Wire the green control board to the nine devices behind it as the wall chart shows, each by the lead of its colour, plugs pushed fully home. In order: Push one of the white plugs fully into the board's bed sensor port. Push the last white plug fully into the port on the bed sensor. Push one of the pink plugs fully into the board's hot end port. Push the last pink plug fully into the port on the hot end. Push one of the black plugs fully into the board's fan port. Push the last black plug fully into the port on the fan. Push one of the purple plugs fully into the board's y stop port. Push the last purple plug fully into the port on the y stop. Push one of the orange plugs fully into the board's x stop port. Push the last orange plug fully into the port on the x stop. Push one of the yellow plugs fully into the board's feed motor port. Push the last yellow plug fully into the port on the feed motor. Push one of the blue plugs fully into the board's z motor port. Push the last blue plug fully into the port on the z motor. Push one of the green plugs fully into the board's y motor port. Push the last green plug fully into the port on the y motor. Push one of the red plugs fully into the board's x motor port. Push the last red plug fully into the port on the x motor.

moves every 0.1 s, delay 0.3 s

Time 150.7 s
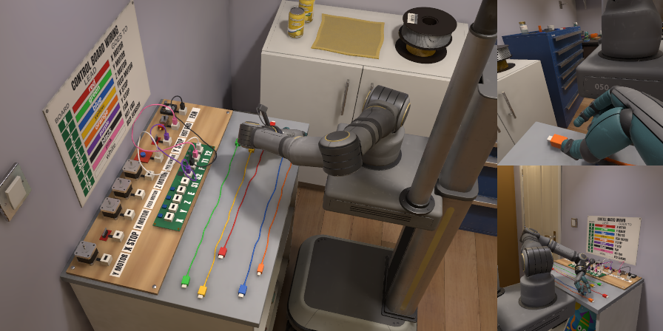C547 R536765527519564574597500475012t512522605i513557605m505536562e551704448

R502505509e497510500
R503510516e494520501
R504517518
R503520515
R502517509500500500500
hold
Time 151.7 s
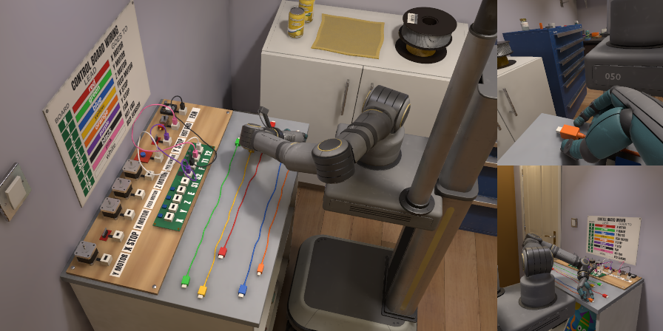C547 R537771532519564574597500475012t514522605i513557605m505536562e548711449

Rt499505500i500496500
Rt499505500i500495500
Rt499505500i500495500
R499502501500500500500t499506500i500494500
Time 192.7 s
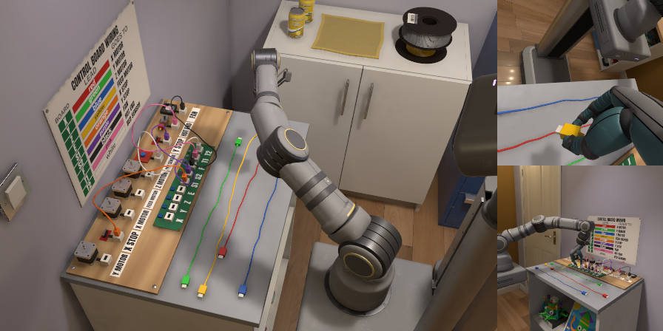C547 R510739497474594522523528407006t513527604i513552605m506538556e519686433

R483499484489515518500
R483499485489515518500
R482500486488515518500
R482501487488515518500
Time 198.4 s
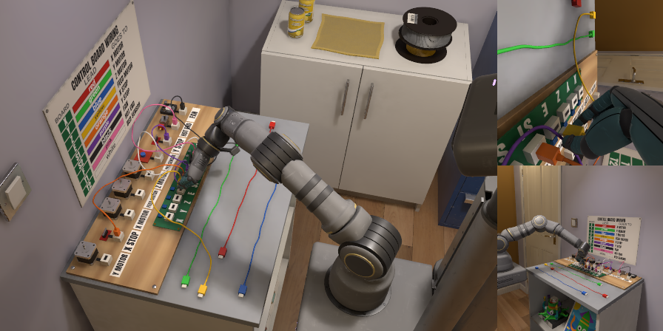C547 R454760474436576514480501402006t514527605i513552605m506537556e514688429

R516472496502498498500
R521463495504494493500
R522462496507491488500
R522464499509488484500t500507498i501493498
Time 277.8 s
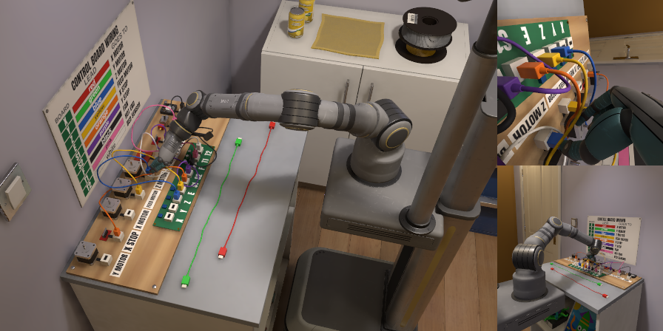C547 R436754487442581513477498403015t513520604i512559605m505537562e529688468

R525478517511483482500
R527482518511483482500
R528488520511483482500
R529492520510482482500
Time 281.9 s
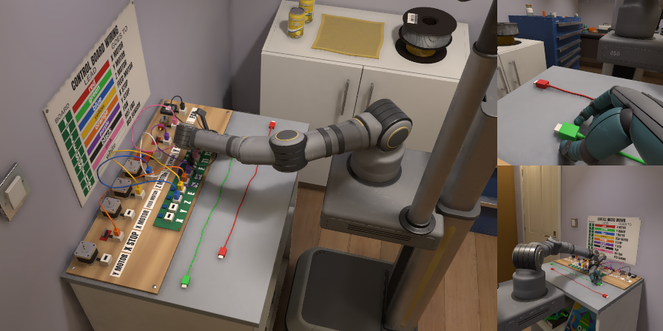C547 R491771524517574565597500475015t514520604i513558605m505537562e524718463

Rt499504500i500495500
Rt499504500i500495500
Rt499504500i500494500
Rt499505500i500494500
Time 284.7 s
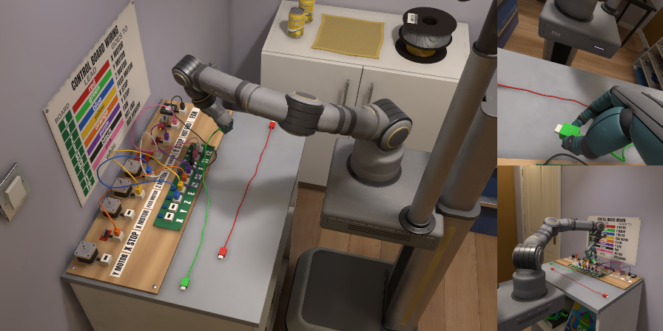C547 R479739504491594534565531431006t513526605i513552606m506537555e530687465

R478499463488516519500t501508498i501493498
R478499464488516519500t501507498i501494498
R479499464488515519500t501508498i501493498m500500499
R479500464488515519500t501509497i501491497
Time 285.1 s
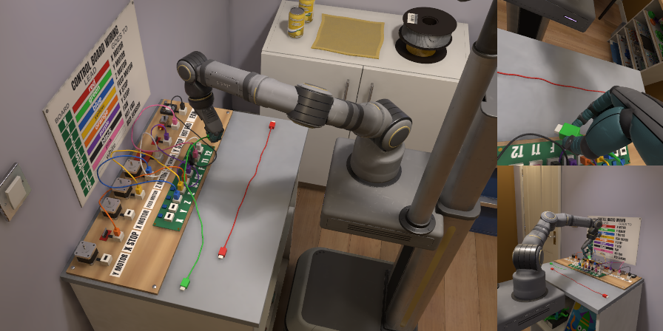C547 R471738492477594525545533417006t513526605i513552606m506537555e535681463

R479500464488515519500t501510497i501490497m500500498
R479500464488515519500t501509497i501491497
R479500464488516519500t501510497i502490497
R479501464489516519500t501511497i502489497
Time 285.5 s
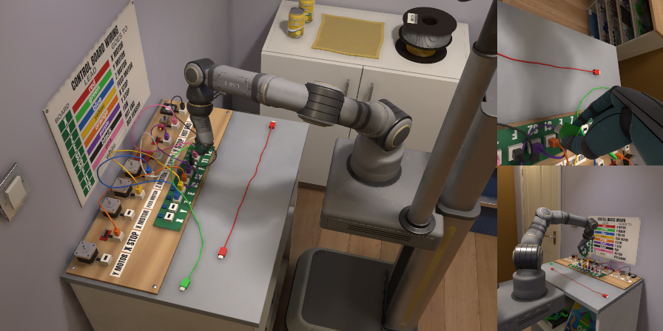C547 R465738482463591519527530408005t514527604i513552605m506537554e540677459

R479502463489516519500
R479506464489515519500
R481513467488515519500e513499486
R483522471488515519500
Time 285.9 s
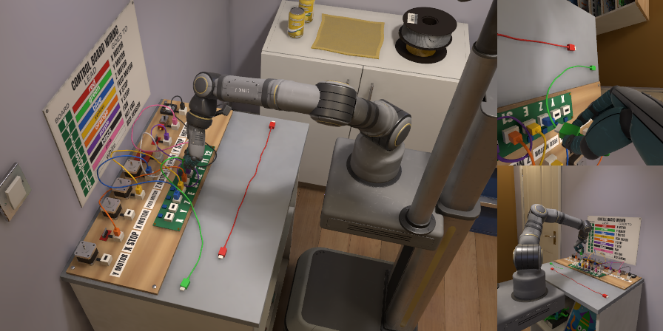C547 R457738470448584516505522403005t514527604i513552606m506537553e546673455

R488534479489514518500
R493543487491513515500
R497547495495509511500
R499544499e488522489
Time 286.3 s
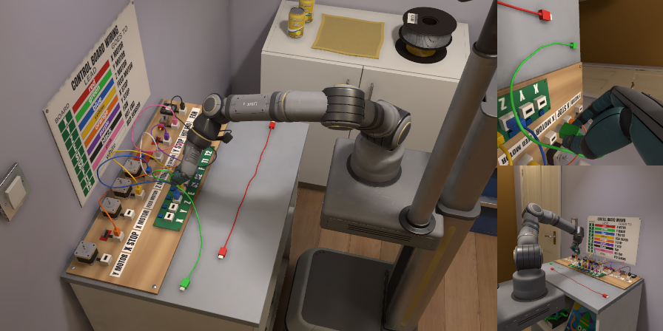C547 R451743460435574515486508401005t514527604i513552606m506537553e549674451

R500532501499502503500
Rt501507498i501492497
Rt500505498i500494498
Rm500500501
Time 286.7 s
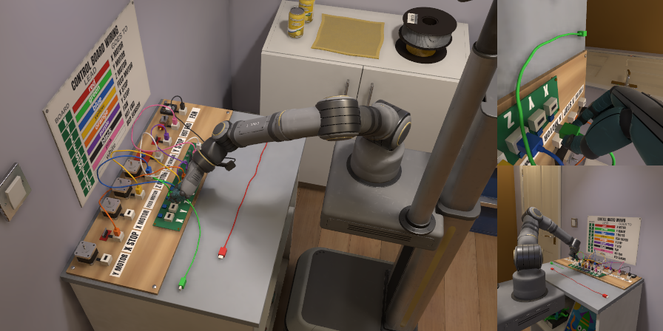C547 R450758459429568517478502403005t514527604i513552606m506537553e546679448

Rt500505499i501495499m500500502
hold
hold
hold
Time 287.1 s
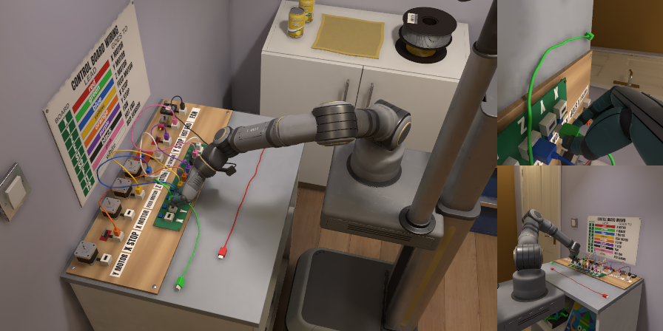C547 R450759459429568517478502403006t514526604i513552606m506537554e545680447

hold
R501503501500499502500
R501506500500499503500
R501507501499499503500t500506498i500493498m500500501
R500506501498501502500
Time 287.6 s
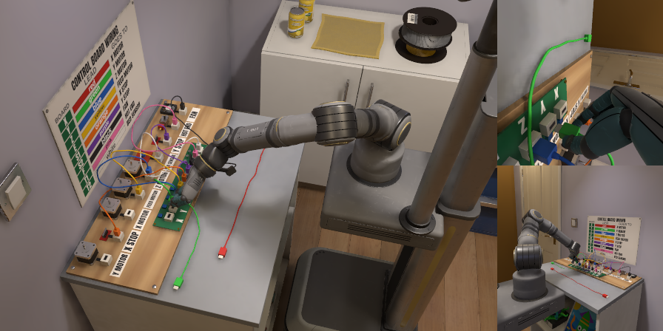C547 R450759459429568517478502402006t514527605i513552606m506537555e545681447

R500504500497506502500
R500503500497509501500
R500503501498502501500i501493498
R500503503498493501500t501508498i501492497m500500499
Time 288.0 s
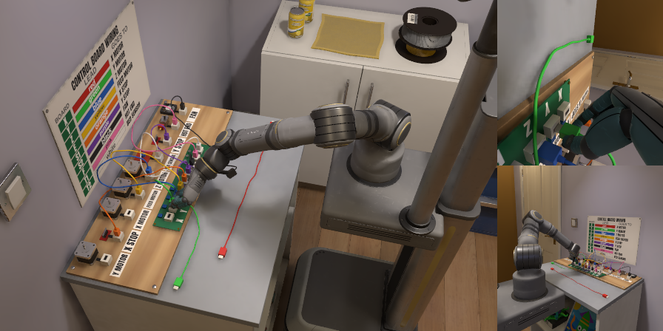C547 R450761459427566516478500402005t514527604i513552606m506537556e544682447

R500503503498493500500t502509498i502490497m500500498
R500503502498498500500t502510497i502489497
Rt502511497i502488497m500500498
Rt502512496i502487496
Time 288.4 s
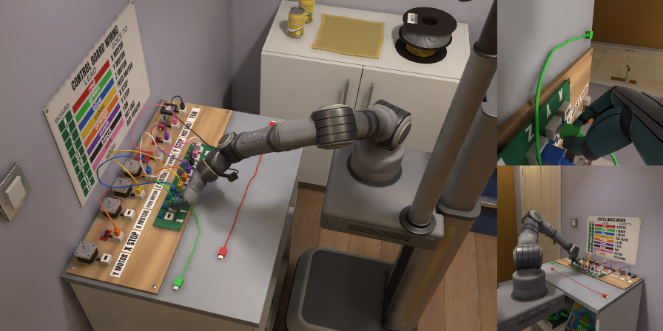C547 R450761459426566515478497403005t513527604i513552605m506537555e543682447

hold
Rt503512496
hold
hold
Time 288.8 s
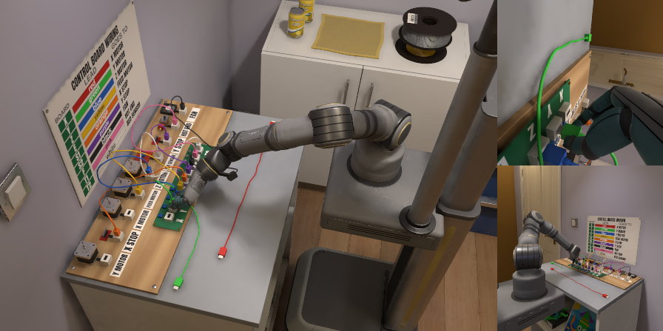C547 R450761458426566514477496403005t512527604i513552606m506537553e543682447

R500502502498504500500t503513496i502486495
R500503502496508500500
R500504503495509500500t504513496
R500504502496507500500
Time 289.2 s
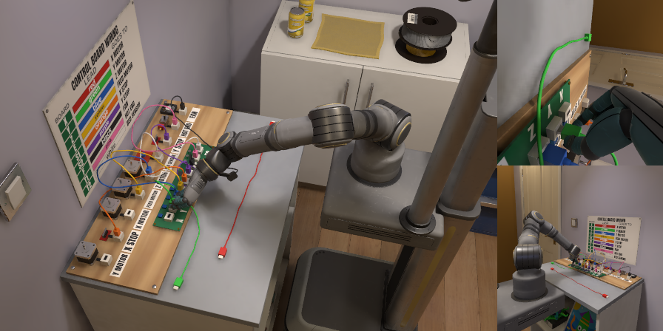C547 R450761459426566515476495403004t512528604i513552606m506537553e543682447

R500505502497502500500
R500505502498498500500
R500505503498497500500
R500504502499497500500
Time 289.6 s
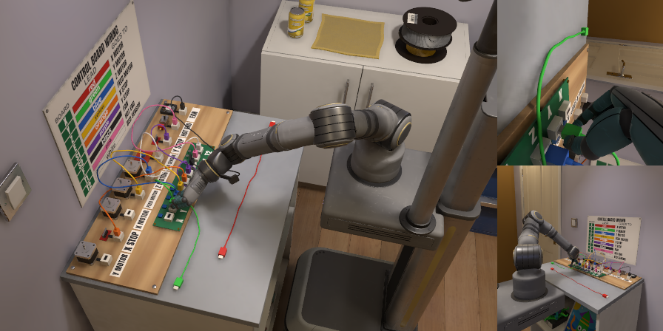C547 R450762459427566517469490405004t512528604i513552606m506537553e544682447

hold
R499504502
hold
hold
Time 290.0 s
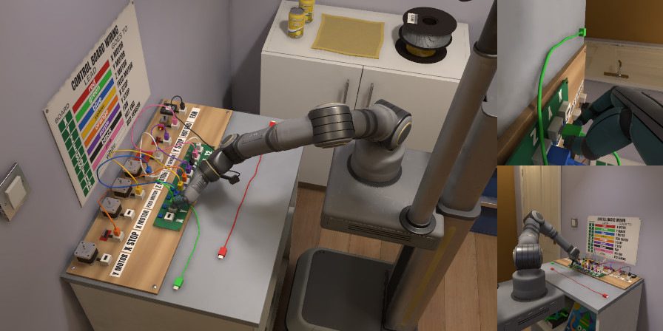C547 R451762459426566514472489405004t512528604i513552606m506537553e543682448

hold
R498505501501501499500t505513496i503485495
R498505501501502499500
R498506502e500506495
R499506502500499499500
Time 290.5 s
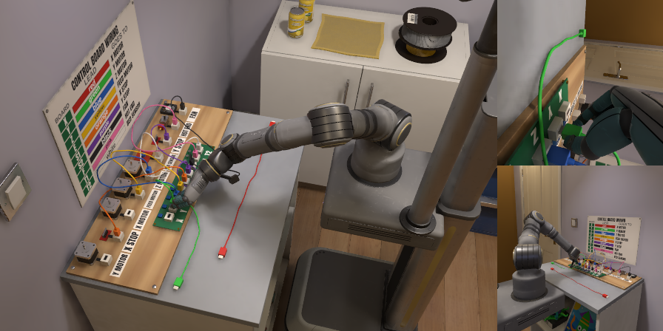C547 R451762459426566514472489405004t512528604i513552606m506537553e543682448

R499506502500496500500
hold
hold
R499505502
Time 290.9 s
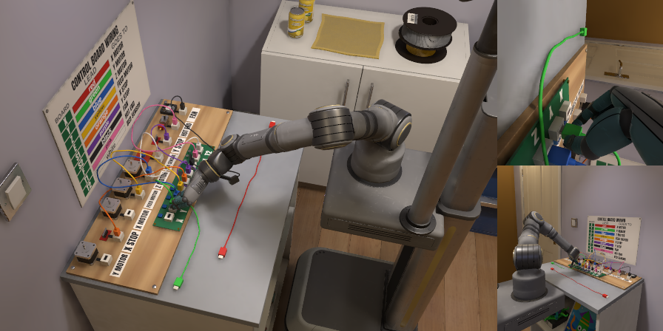C547 R450762459426566514472489405004t512528604i514552606m506537553e543683447

R499505502500499499500
hold
hold
R498506502500499499500t506516495i502482493
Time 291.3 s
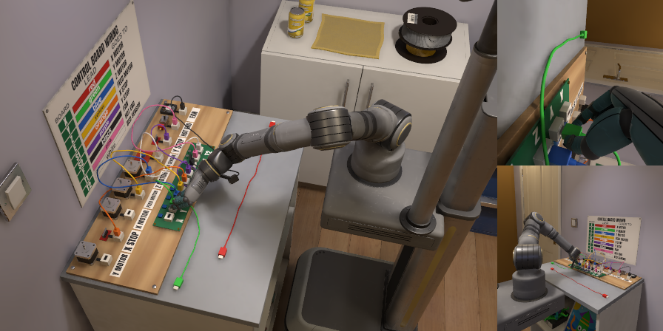C547 R451762459425565512475489404004t512528604i514552606m506537553e542684447

R498508502t506521492i503477490
R498509502t506522491
R498510502500499499500i505476489
Rt506521491
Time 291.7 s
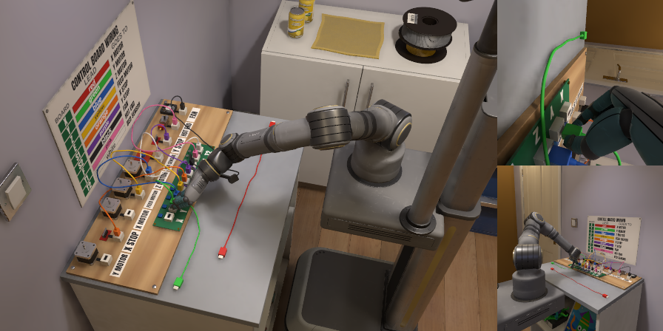C547 R450762459425565512475489404004t513528604i513552606m506537553e542684448

R499507502
hold
hold
R498503500505499498500t508518493i504479491m500501499
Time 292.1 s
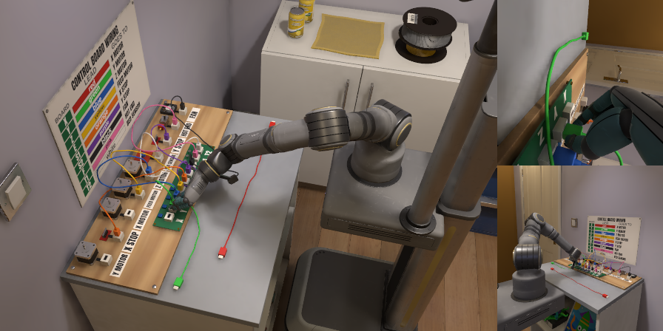C547 R450763459425565511476488404003t512529604i513552606m506537553e541685448

R498500499510497498500t506513496i503485495
R498499499510497498500t502504499i501495499m499500500
R499500499t499500500i500501500m500499501
Rt498500500
Rt499499500i500502500
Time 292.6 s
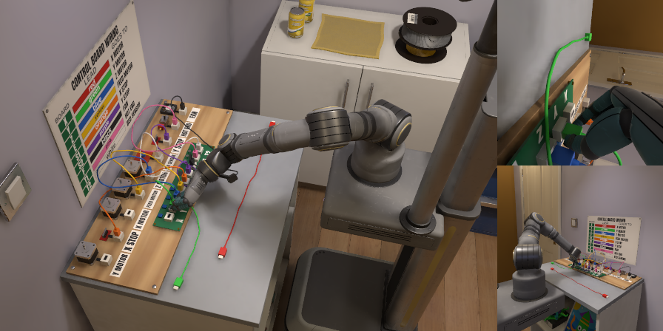C547 R450763459426566514478496403005t513528604i513552606m506538552e542684447

Rt499499500i499502500
Rt499499499
Rt499499499
R500499500t499499499
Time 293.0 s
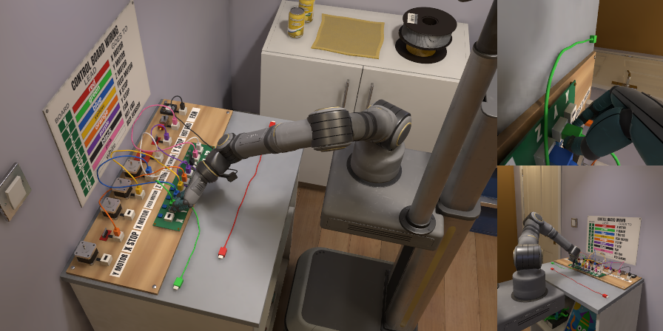C547 R450763459426566515478498402007t512526604i513555606m506537553e543684447

R506493498
R513484496
R518470494
R520457494e531465504
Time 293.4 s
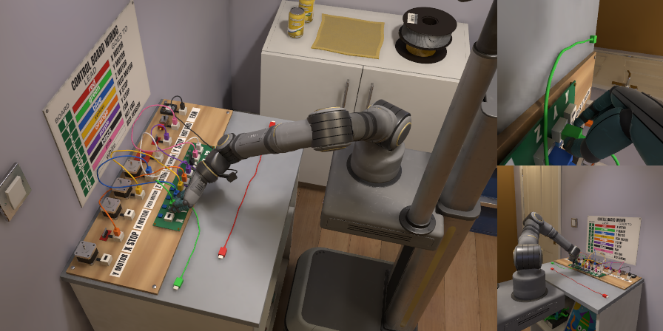C547 R451763458426566515478498402009t512525603i512556606m506537553e543683447

R518448496t500500501m500500502e535462509
R515443497t501500501m500498503e536462514
R512440499t501499501i500499500m500499505e536463519
R510442499e534467521
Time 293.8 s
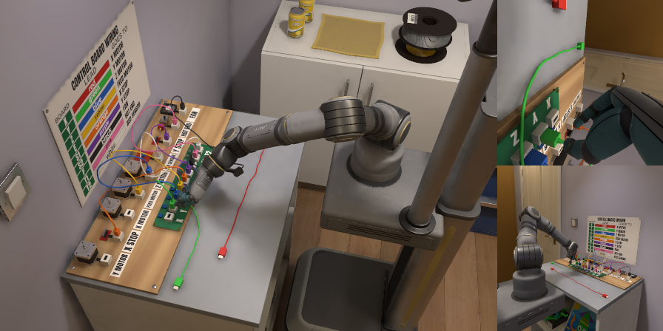C547 R456752456426566515479498402009t511525603i512556606m506537554e552674447

R506458501
R503476501m500500502
hold
Rm499500502
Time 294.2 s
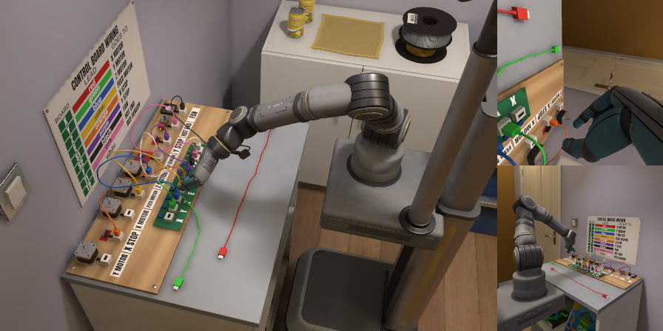C547 R460733455426566515479498402009t512524604i512555606m506536558e562663453

hold
Rm500500502
hold
Rm500501501 B499506500
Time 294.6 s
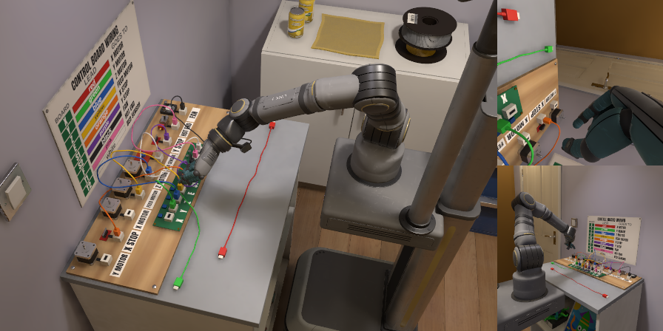C547 R460732455426566515479498402009t512524604i512555606m505536561e564662454

Rm500501501 B498518500
R500500499 B497531500
B495543500
B494552500
B493559500
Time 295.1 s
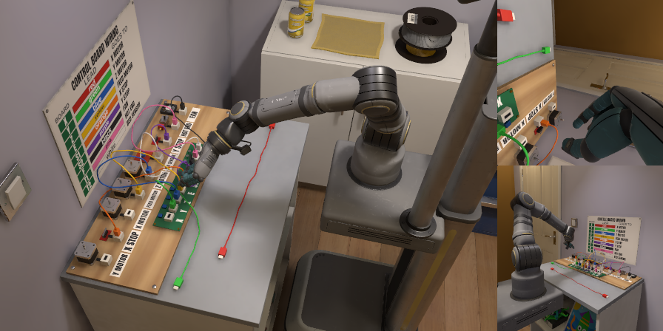C547 R459732447426566515479498402009t512524604i512555606m506536562e563662447

B493563500
B493564500
B493563500
B493558500
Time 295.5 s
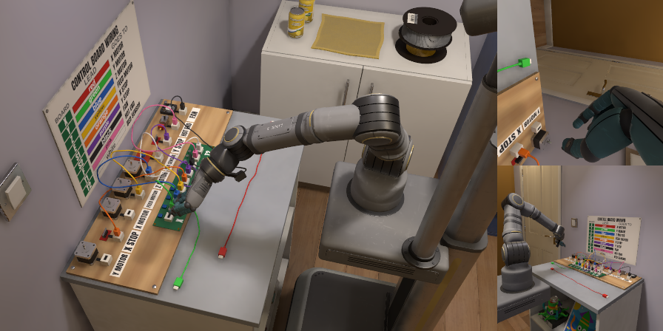C547 R455732421426566515479498402009t512524604i512555606m506536562e559662423

B494551500
B495541500
B496530500
B498517500
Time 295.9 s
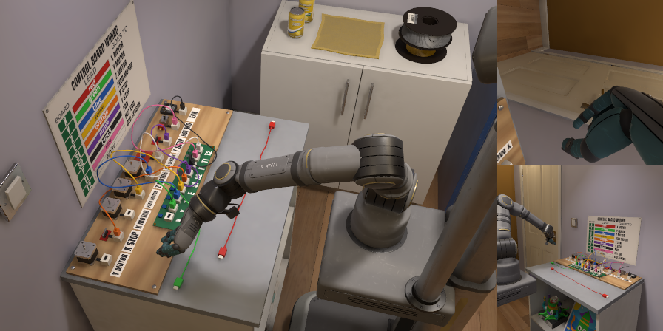C547 R452732399426566515479498402009t512524604i512555606m506536562e556662398

hold
hold
hold
hold
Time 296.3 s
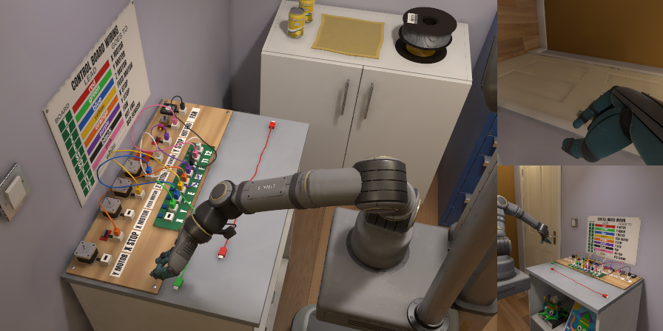C547 R451732391426566515479498402009t512524604i512555606m506536562e555662390

R501500505494504496500t500499500i500501499
R503501512488509493500t500496500i500504499
R505501517483512490500
R506502518481514489500t501497500i500503500
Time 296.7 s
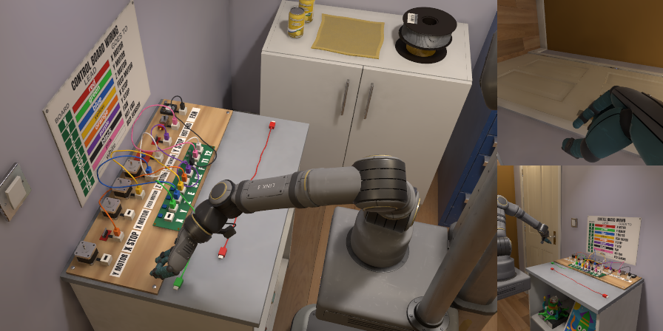C547 R451732391427566515478497403009t512524604i512555606m506536562e555662390

R506502518480514489500
R506502518480514489500
R506502518480514488500
R506502518480514488500
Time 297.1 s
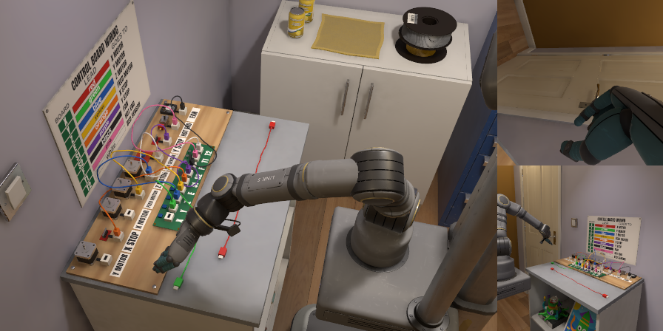C547 R454733397438578510462480410015t513520604i513558605m506537562e554660394

R506502519480514488500
R506502519480514488500
R506503519480514489500e494500506
R505505518480514489500
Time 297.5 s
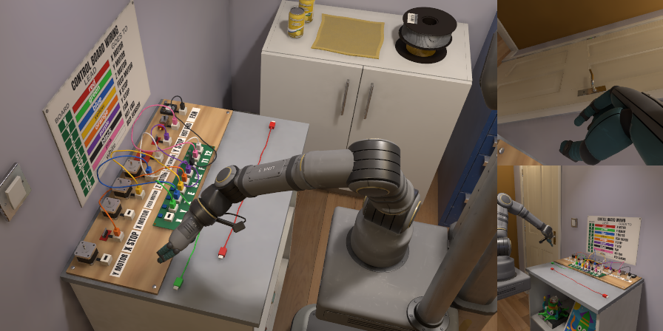C547 R456734402449586500445468423015t513520604i513558605m506537562e553659398

R504509516481515488500
R503512514480514488500
R503514511480514488500
R502516509480514489500
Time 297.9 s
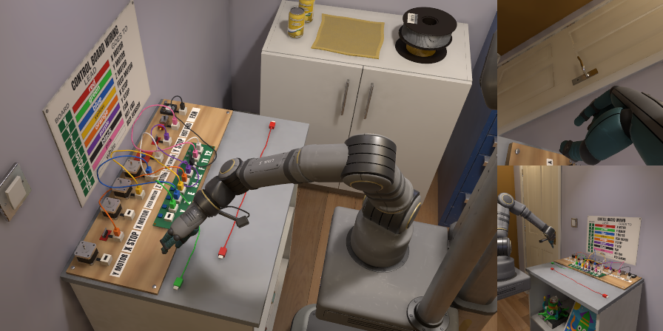C547 R458735406458590490432461438015t513520604i513558605m506537562e551659400

R501517508480515489500
R501517507480515488500
R501518506480514488500
R500518505480514488500
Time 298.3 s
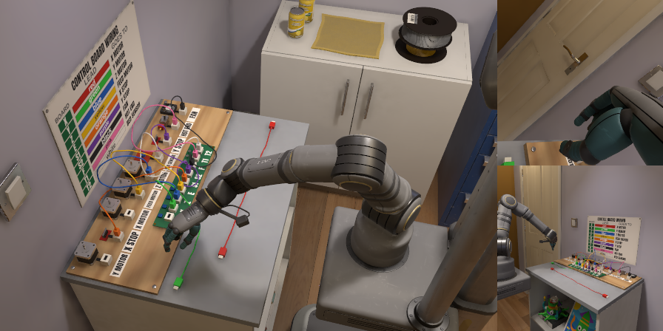C547 R459741409467591474417459461015t513520604i513558605m506537562e546661400

R500519505481514489500
R500519504481514489500
R500519504480514489500
R500519503480514488500e485511500
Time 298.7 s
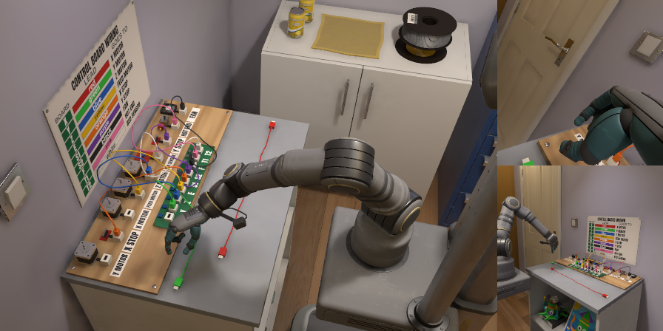C547 R459746410473588461409463480015t513520604i513558605m506537562e542664401

R500519504480514488500e486512500
R500519503480514488500
R501519503480514488500
R501519504480515489500
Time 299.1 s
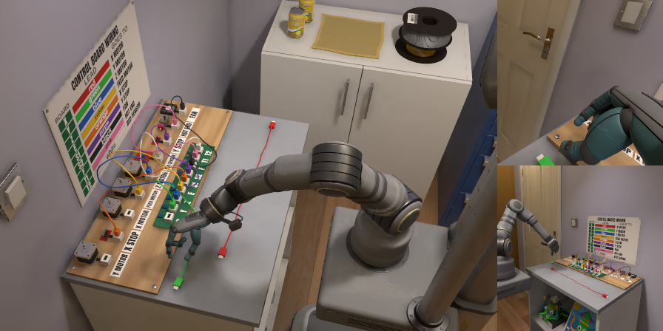C547 R459752410477581447404473501015t513520604i513558605m506537562e537667402

R501519504481515489500
R501520503481514489500
R501522503485511491500
R500523503489508494500
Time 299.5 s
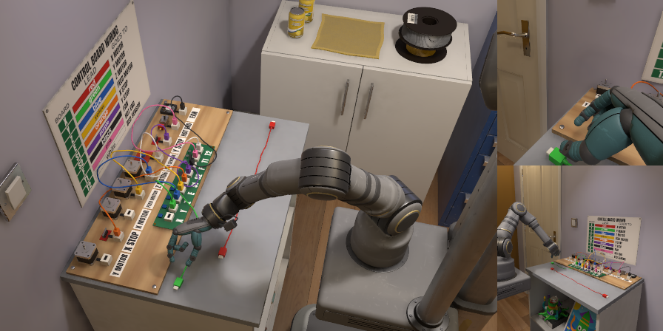C547 R459757411477571434403488521015t513520604i513558605m506537562e533671403

R500518502494504496500
R500511501
hold
hold
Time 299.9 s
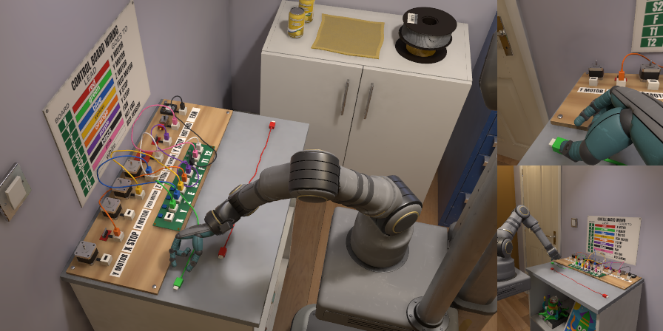C547 R459764411475563427405499532015t513520604i513558605m506537562e529675404

hold
hold
R498505494
R495510488501501500500e496509491
R494517486e493514489
